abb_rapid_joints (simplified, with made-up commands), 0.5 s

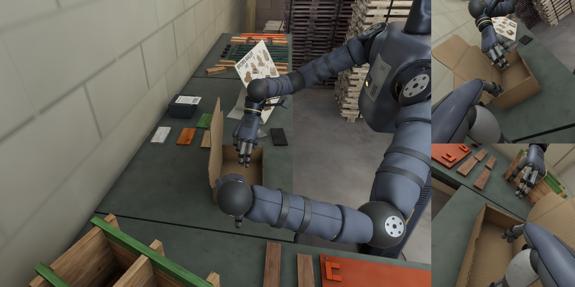R joints 55 7 -61 89 58 -72 -8, 491 122 923, 0 0 -100, 26 96 0, 88, tips 15 -5 124, 24 98 125, 6 98 125, -10 41 70, -22 39 60. L joints 32 49 -8 77 96 -98 -75, 509 371 943, 4 -20 -98, -15 97 -20, 96, tips 15 12 123, 24 -106 124, 7 -106 125, -10 -40 67, -21 -39 59. Torso joints 710. Base. Camera 454 912 1528, 16 -80 -58, -99 -17 -4
T_ROB_R: MoveAbsJ [55.1,7.4,-61.3,89.1,58.1,-72.2,-8.2], v10, fine, tool0;
T_ROB_R: g_MoveTo 88.3;
T_ROB_R: Set_thumb [15.1,-5.1,124.3];
T_ROB_R: Set_index [23.5,98.2,125.4];
T_ROB_R: Set_middle [6.2,98.2,125.3];
T_ROB_R: Set_ring [-10.2,40.9,69.7];
T_ROB_R: Set_little [-21.6,38.6,59.8];
T_ROB_L: MoveAbsJ [32.0,48.5,-8.0,76.8,96.3,-98.1,-74.6], v10, fine, tool0;
T_ROB_L: g_MoveTo 96.0;
T_ROB_L: Set_thumb [15.1,11.9,122.8];
T_ROB_L: Set_index [23.6,-105.9,124.2];
T_ROB_L: Set_middle [6.6,-105.8,125.1];
T_ROB_L: Set_ring [-10.0,-39.7,66.8];
T_ROB_L: Set_little [-21.3,-39.5,59.2];
Set_torso [710.4];
Set_base [0.0,0.0,0.0];

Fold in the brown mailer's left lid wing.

T_ROB_R: MoveAbsJ [48.8,6.5,-65.9,82.5,52.4,-62.4,-9.7], v200, fine, tool0;
T_ROB_R: g_MoveTo 88.1;
T_ROB_R: Set_thumb [15.1,-5.0,124.3];
T_ROB_R: Set_index [23.5,98.3,125.4];
T_ROB_R: Set_middle [6.2,98.4,125.3];
T_ROB_R: Set_ring [-10.2,39.9,65.9];
T_ROB_R: Set_little [-21.4,38.6,59.9];
T_ROB_L: MoveAbsJ [44.9,45.5,-10.0,52.4,94.8,-100.9,-85.3], v200, fine, tool0;
T_ROB_L: Set_thumb [15.2,11.7,122.9];
T_ROB_L: Set_index [23.6,-106.0,124.5];
T_ROB_L: Set_middle [6.5,-106.0,125.1];
T_ROB_L: Set_ring [-10.0,-40.6,66.2];
T_ROB_L: Set_little [-21.6,-39.5,58.3];
